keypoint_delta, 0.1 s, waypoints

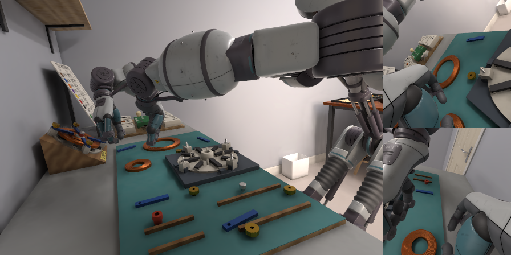R -271 206 701, 24 97 -3, -4 -2 -100, 15, tips 24 34 133, 26 83 135, 9 55 92. L -156 221 702, -24 97 -1, 1 -1 -100, 15, tips 24 -33 134, 26 -83 135, 9 -55 92. Base. Camera 313, -2 25 97, 100 9 0

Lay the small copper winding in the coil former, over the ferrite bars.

R493514489497500502501501511t500500500i499500500m500500500 L500500500499500494499500503t500500500i500500500m500500500 B500500500
